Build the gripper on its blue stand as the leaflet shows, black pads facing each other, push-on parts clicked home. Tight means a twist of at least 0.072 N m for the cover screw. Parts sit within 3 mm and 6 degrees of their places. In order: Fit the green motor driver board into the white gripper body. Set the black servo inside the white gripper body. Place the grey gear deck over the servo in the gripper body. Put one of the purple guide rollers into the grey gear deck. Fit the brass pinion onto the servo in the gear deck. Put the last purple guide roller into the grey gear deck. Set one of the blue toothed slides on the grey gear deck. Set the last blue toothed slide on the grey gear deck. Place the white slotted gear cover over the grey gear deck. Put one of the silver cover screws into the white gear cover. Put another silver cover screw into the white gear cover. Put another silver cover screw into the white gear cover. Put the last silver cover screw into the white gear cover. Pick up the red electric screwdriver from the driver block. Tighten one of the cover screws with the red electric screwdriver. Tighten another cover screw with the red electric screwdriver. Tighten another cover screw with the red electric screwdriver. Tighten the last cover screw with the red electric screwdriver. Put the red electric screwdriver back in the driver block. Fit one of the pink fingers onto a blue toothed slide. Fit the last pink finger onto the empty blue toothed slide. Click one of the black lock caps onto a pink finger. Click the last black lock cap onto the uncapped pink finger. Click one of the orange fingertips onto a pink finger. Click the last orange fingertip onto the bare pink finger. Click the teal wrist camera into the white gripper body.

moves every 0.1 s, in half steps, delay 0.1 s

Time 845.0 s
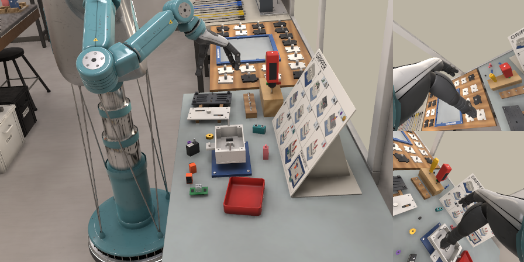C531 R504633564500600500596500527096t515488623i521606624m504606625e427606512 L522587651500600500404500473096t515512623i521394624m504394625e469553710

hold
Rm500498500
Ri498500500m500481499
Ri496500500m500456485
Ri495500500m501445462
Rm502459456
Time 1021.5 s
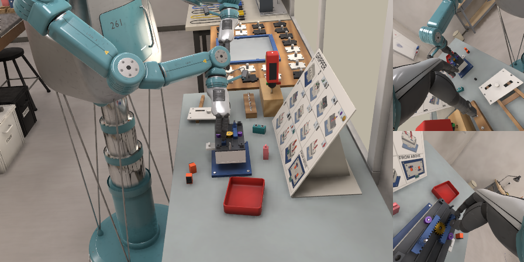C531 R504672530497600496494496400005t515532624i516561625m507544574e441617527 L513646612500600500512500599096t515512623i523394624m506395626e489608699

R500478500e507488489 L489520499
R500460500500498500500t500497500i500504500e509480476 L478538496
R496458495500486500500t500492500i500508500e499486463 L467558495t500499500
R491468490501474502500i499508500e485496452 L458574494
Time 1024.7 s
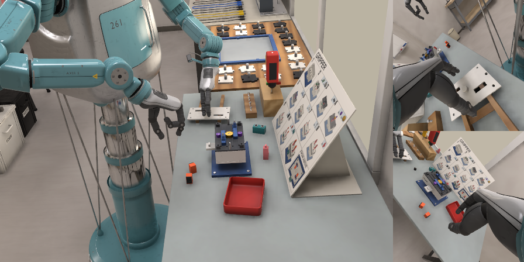C531 R468648497500600500596500527017t515524624i515569625m507544574e377581472 L494688610500600500512500599096t516511623i524397625m506394626e470622696

R488494489500482500500
R491496492500488500500
R495498497500492500500
hold
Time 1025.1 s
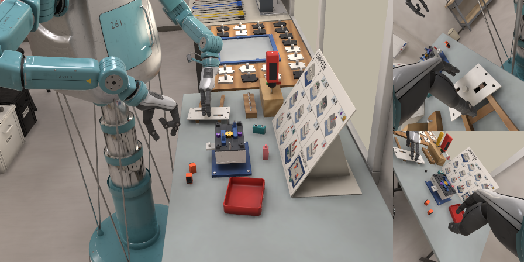C531 R466646495501600500592499539017t515524624i515569625m507544574e376580472 L494688610500600500512500599096t516511623i524397625m506394626e470622696

hold
L502510499
L502520501
L502526501
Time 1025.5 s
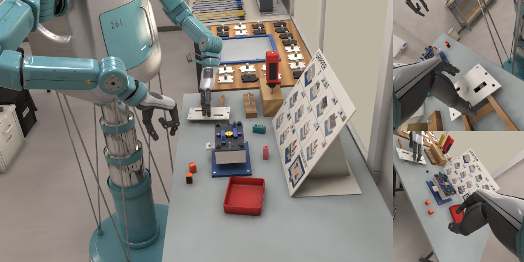C531 R466646495501600500592500540017t515524624i515569625m507544574e376580472 L494690610500600500512500599096t516511623i524397625m506394626e470623695

L500526500
L500520500
L500512500
L500506500
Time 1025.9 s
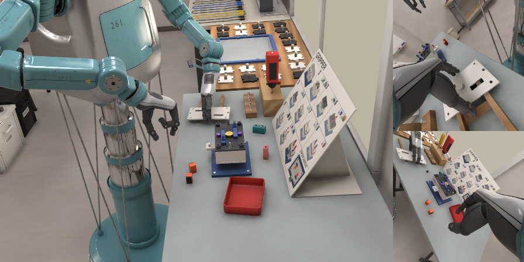C531 R466646495501600500592500540017t515524624i515569625m507544574e376580472 L495694610500600500512500599096t516511623i524397625m506394626e470624694

hold
hold
Lt500490501i500504500m500504500
Li500504500
Li500503500m500504500
